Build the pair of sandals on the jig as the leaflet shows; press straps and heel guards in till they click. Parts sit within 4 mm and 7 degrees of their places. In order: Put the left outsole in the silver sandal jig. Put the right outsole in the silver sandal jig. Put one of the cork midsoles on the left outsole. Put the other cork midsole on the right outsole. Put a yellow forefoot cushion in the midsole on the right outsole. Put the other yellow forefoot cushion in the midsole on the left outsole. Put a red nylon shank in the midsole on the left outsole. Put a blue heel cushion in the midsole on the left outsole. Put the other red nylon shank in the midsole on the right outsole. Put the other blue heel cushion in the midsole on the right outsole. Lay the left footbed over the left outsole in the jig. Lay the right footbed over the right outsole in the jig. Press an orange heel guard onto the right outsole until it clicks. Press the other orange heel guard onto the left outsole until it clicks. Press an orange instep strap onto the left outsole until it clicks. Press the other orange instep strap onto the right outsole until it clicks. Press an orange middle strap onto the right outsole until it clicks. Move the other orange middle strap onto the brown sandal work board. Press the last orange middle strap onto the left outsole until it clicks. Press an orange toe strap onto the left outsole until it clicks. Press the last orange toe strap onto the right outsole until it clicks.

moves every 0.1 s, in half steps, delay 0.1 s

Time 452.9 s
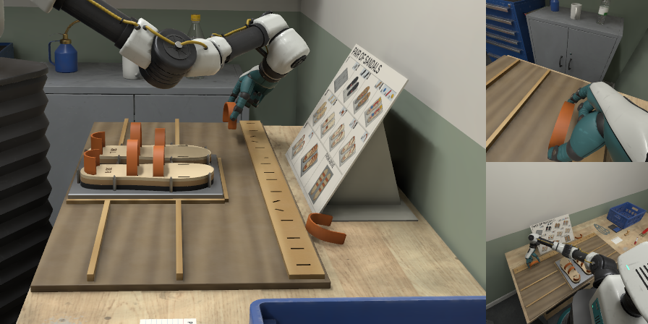C516 R498609727449585488483504598054t515500625i515593626m507545562r490542556l478541551e465567662

R477496533
hold
hold
hold
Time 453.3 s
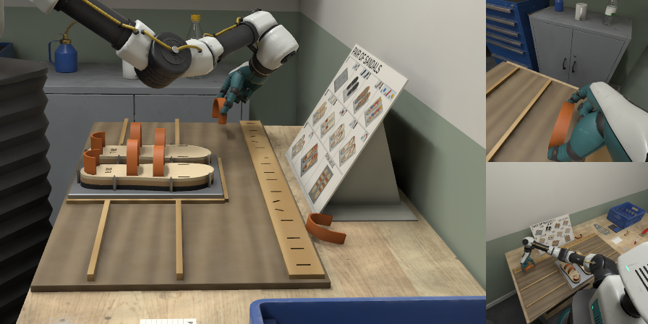C516 R493609735449585485480505598054t515500625i515593626m507545562r490542556l478541551e462569670

hold
hold
R498498499
R500498500
hold
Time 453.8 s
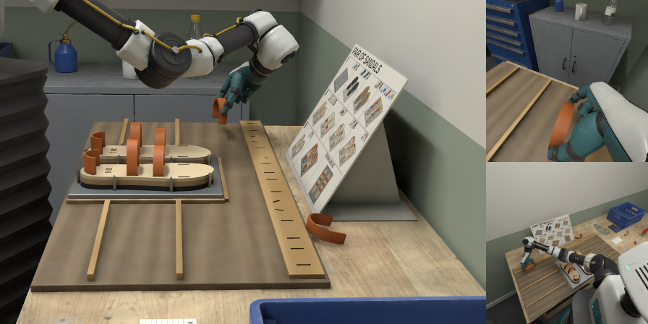C516 R493609735449585485480505598054t515500625i515593626m507545562r490542556l478541551e462569670

hold
hold
hold
B498499499
B495496499
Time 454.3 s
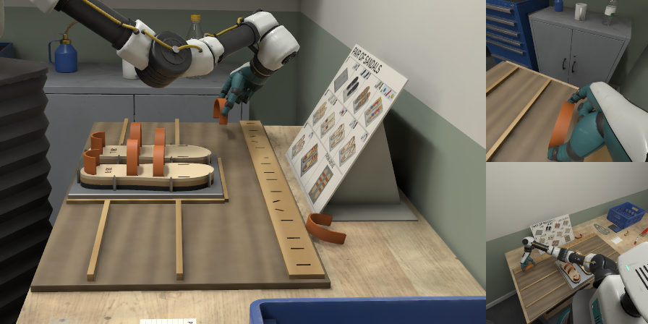C516 R494609735449585485480505598054t515500625i515593626m507545562r490542556l478541551e462569670

B491493498
B487491496
B483488495
R495494496 B479485494
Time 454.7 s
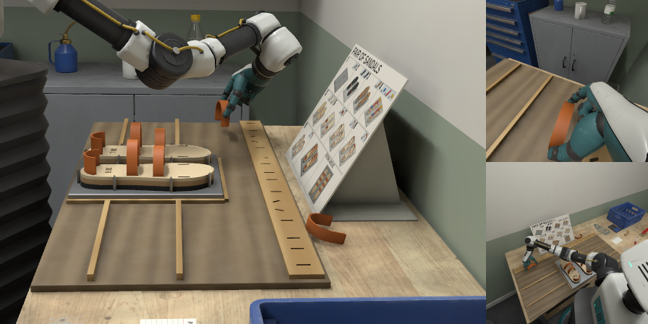C516 R495609729449585486481505598054t515500625i515593626m507545562r490542556l478541551e463569665

B476483493
B473482492
B470479491
B467477491
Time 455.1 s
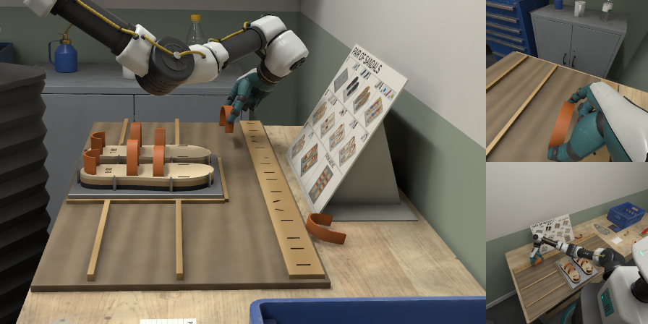C516 R498609714449585487483505598054t515500625i515593626m507545562r490542556l478541551e464569651

B465476490
B462474489
B461473489
B459471489
